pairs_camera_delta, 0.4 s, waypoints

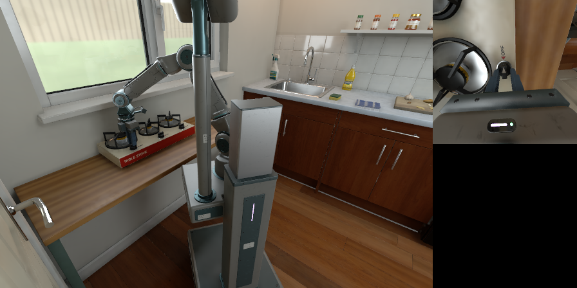R -421 -10 1043, 0 87 49, 78 31 -54, 24. Base. Camera 605, 0 -88 -48

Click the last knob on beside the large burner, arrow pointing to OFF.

position x=+49 y=-51 z=-41 rotation rx=-0.5 ry=+0.0 rz=+0.0 grip=+40 | base forward=+0 left=+0 turn_left=+0.0
